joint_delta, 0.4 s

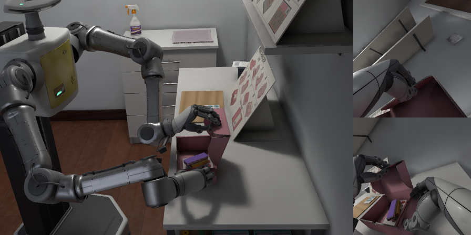R joints 33 42 -13 80 103 -63 11, 697 -234 867, -23 86 -46, 96 28 4, 64, tips 12 11 134, 25 91 135, 6 91 135, -11 91 132. L joints 98 1 -126 72 17 -105 138, 757 -119 990, 91 26 -33, -31 -9 -95, 0, tips 18 -44 134, 24 -59 135, 7 -59 136, -11 -59 132. Torso joints 655. Base. Camera 950 -1261 1659, -24 84 -48, 97 25 -5

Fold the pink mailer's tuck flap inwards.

R504501487493491494515499t500499501i490499499m502500501r500500500 L431493520404425542470500t502482493i499512495m499507497r500502499 T498 B500500500
